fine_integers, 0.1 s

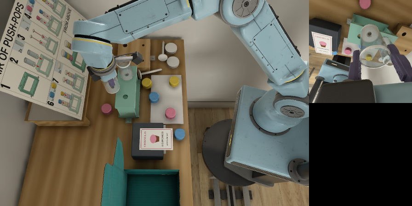R 626 149 239, 0 -1 -100, 72 -70 1, 47. Base. Camera 393 413 813, 14 -37 -92, -96 -30 -2
62563,14926,23945,28822,12221,-69,4666,0,0,0

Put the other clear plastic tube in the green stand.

59549,15312,22345,28856,12227,-62,4129,-3,26,1
